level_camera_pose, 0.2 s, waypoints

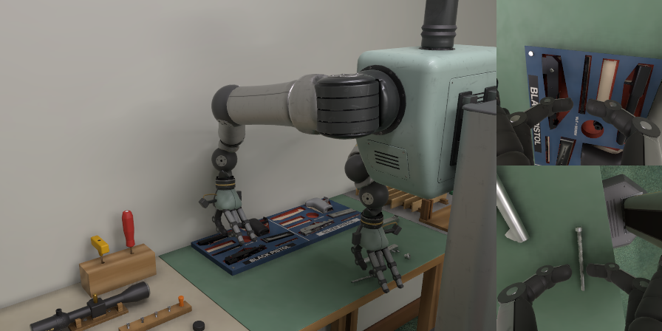R 330 720 1213, 1 100 1, 44 0 -90, 16, tips 0 -18 129, 23 102 129, 0 16 131, -23 101 131. L -65 675 1347, 3 98 -19, -61 17 77, 15, tips 0 17 129, 23 -100 131, 0 -15 131, -23 -99 132. Base. Camera 739, 0 32 95, 100 0 0
R583680553501600501544500410016t500500500i500500500m500500500r500500500 L484669587503598481439517577015t500500500i500500500m500500500r500500500 B500500500

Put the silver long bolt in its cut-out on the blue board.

R583680553501600501544500410017t500499500r500502499 L484669587503598481439517577014i500499499m500501500r500496497
